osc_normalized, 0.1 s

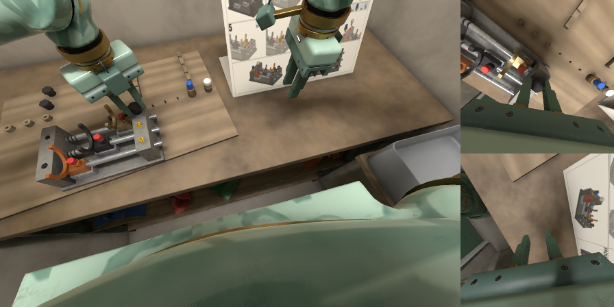R 415 -224 967, 0 1 -100, 99 -11 0, 30. L 471 136 941, 0 0 -100, 50 -87 0, 23. Base. Camera 165 -16 1253, 39 -10 -91, -25 -97 0

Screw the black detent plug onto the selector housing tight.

[0.000, 0.000, 0.000, 0.000, 0.000, 0.000, 0.45, 0.000, 0.000, 0.000, 0.000, 0.000, -0.339, 1.00, 0.000, 0.000, 0.000]
